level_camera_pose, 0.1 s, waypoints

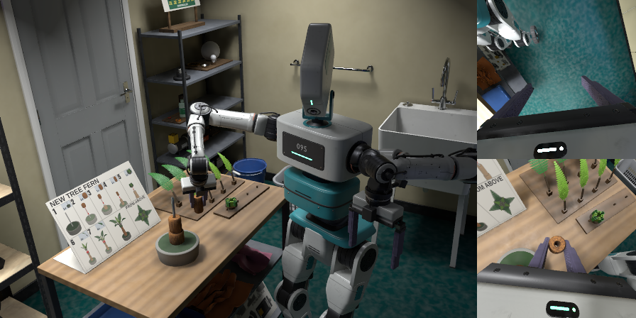R -202 914 1609, -12 87 48, 97 0 24, 37. L 343 781 1061, 0 100 0, 63 0 -78, 128. Base. Camera 1069, -2 41 91, 100 4 0
R449728652488587548597500524037 L586695515500600500563500422128 B500500500

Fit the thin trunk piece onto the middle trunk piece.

R440704639462586533566500575027
